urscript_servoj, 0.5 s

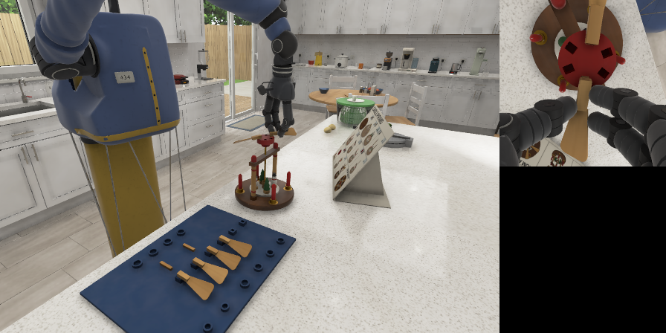R joints 121 2 -116 92 -60 33 21, 720 187 247, -7 5 -100, -94 32 9, 10, tips 0 -17 176, 15 15 177, -15 16 178. Torso joints 777. Base. Camera 1274 -556 530, -62 67 -42, 73 68 0
servoj([2.1048, 0.0263, -2.0257, 1.6074, -1.0479, 0.5846, 0.3738])
rq_move(238)
set_thumb([0.000, -0.017, 0.176])
set_index([0.015, 0.015, 0.177])
set_middle([-0.015, 0.016, 0.178])
set_torso([0.777])
set_base([0.000, 0.000, 0.0000])

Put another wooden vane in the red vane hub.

servoj([2.0686, 0.0660, -1.9823, 1.6093, -1.0882, 0.5264, 0.6988])
rq_move(255)
set_thumb([0.000, -0.013, 0.175])
set_index([0.015, 0.013, 0.177])
set_middle([-0.015, 0.012, 0.176])
